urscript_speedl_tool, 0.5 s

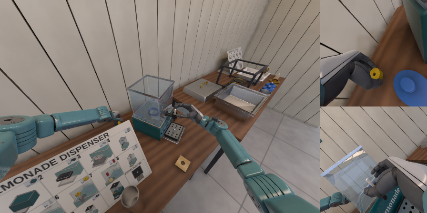R 99 403 438, -100 -4 -5, -4 -12 99, 47, tips 15 16 125, 21 78 126, 4 78 125. L -295 579 495, 0 100 0, 15 0 -99, 32, tips 16 -22 124, 21 -69 125, 4 -70 125. Base. Head 6 40. Camera 602, 0 65 76, 100 0 0

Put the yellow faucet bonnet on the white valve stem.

speedl(in_tool([0.039, -0.013, -0.135, -0.01, -0.27, -0.06]), a=5) # right
rq_move(130) # right
set_thumb([0.000, 0.000, 0.000]) # right
set_index([0.000, 0.000, 0.000]) # right
set_middle([0.000, 0.000, 0.000]) # right
speedl(in_tool([0.004, 0.001, -0.198, 0.01, 0.00, 0.08]), a=5) # left
rq_move(208) # left
set_thumb([0.000, 0.000, 0.000]) # left
set_index([0.000, 0.000, 0.000]) # left
set_middle([0.000, 0.000, 0.000]) # left
set_base([0.000, 0.000, 0.000])
set_head([0.00, 0.00])
